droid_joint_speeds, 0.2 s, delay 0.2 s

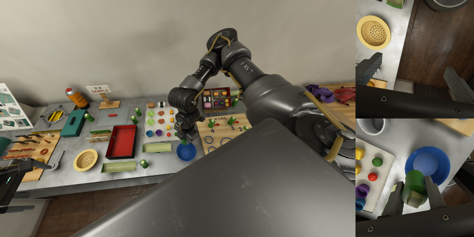R joints 91 25 -119 138 -69 -20 93, 329 -198 133, 0 1 -100, -96 -27 0, 35. L joints 121 55 -128 135 -70 4 -126, 380 359 253, 0 0 -100, -94 35 0, 110. Torso joints 877. Base. Camera 113 -35 712, 50 -28 -82, -49 -87 0

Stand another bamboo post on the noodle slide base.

[-0.01, 0.88, -0.07, -0.03, 0.01, -0.03, -0.97, 0.78, 0.00, 0.02, -0.01, -0.01, 0.00, 0.00, -0.03, 0.00, 0.000, 0.000, 0.000, 0.00]
